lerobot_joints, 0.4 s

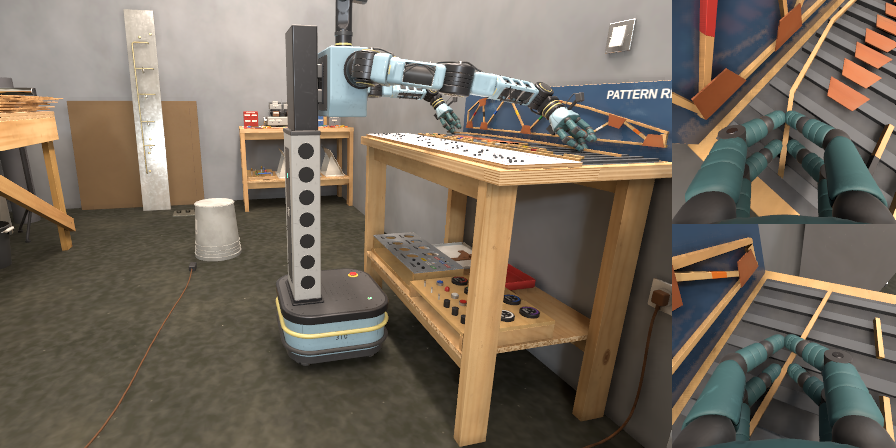R joints 80 34 -87 41 -146 76 -1, 669 -522 888, 25 -75 -62, -95 -32 0, 0, tips 19 -6 131, 19 7 131, -19 11 131, -19 -11 132. L joints 81 40 -81 43 -63 62 -150, 691 287 886, 39 -52 -76, -80 -60 0, 0, tips 19 7 131, 19 -6 131, -19 -9 132, -19 10 132. Torso joints 619. Base. Camera -354 -1561 998, 23 93 -28, 97 -24 0
{"right_j1.pos": 80.3, "right_j2.pos": 34.3, "right_j3.pos": -86.9, "right_j4.pos": 41.5, "right_j5.pos": -146.2, "right_j6.pos": 76.5, "right_j7.pos": -0.9, "right_grip.pos": 0, "right_thumb_x.pos": 18.6, "right_thumb_y.pos": -6.1, "right_thumb_z.pos": 131.1, "right_index_x.pos": 18.6, "right_index_y.pos": 7.3, "right_index_z.pos": 130.7, "right_middle_x.pos": -18.6, "right_middle_y.pos": 11.2, "right_middle_z.pos": 131.5, "right_ring_x.pos": -18.6, "right_ring_y.pos": -10.8, "right_ring_z.pos": 131.5, "left_j1.pos": 80.8, "left_j2.pos": 39.6, "left_j3.pos": -81.2, "left_j4.pos": 42.9, "left_j5.pos": -62.6, "left_j6.pos": 62.5, "left_j7.pos": -149.8, "left_grip.pos": 0, "left_thumb_x.pos": 18.6, "left_thumb_y.pos": 7.5, "left_thumb_z.pos": 130.9, "left_index_x.pos": 18.6, "left_index_y.pos": -5.9, "left_index_z.pos": 130.9, "left_middle_x.pos": -18.6, "left_middle_y.pos": -8.8, "left_middle_z.pos": 131.6, "left_ring_x.pos": -18.6, "left_ring_y.pos": 10.4, "left_ring_z.pos": 131.5, "t1.pos": 619.4, "forward.pos": 0.0, "left.pos": 0.0, "turn_left.pos": 0.0}

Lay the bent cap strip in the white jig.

{"right_j1.pos": 81.1, "right_j2.pos": 34.9, "right_j3.pos": -86.8, "right_j4.pos": 42.6, "right_j5.pos": -146.1, "right_j6.pos": 77.4, "right_j7.pos": -1.4, "right_grip.pos": 0, "right_thumb_x.pos": 18.6, "right_thumb_y.pos": -4.3, "right_thumb_z.pos": 130.1, "right_index_x.pos": 18.6, "right_index_y.pos": 4.4, "right_index_z.pos": 129.6, "right_middle_x.pos": -18.6, "right_middle_y.pos": 6.3, "right_middle_z.pos": 130.0, "right_ring_x.pos": -18.6, "right_ring_y.pos": -4.6, "right_ring_z.pos": 129.3, "left_j1.pos": 81.8, "left_j2.pos": 39.8, "left_j3.pos": -81.1, "left_j4.pos": 43.2, "left_j5.pos": -62.9, "left_j6.pos": 63.3, "left_j7.pos": -148.9, "left_grip.pos": 0, "left_thumb_x.pos": 18.6, "left_thumb_y.pos": 5.7, "left_thumb_z.pos": 130.4, "left_index_x.pos": 18.6, "left_index_y.pos": -2.6, "left_index_z.pos": 129.7, "left_middle_x.pos": -18.6, "left_middle_y.pos": -4.5, "left_middle_z.pos": 129.5, "left_ring_x.pos": -18.6, "left_ring_y.pos": 5.2, "left_ring_z.pos": 129.8, "t1.pos": 619.4, "forward.pos": -0.1, "left.pos": 0.0, "turn_left.pos": 0.0}
